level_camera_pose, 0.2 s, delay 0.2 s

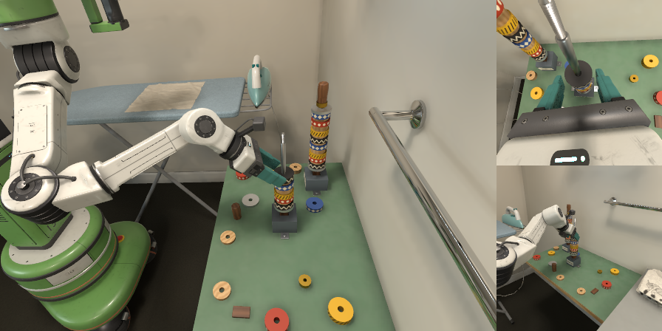R 31 437 521, 71 70 8, 11 0 -99, 60. Base. Camera 640, -6 62 78, 100 9 0
R508609380571570508511500401060 B500500500

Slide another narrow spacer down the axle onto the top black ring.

R488619376572569506509500400057
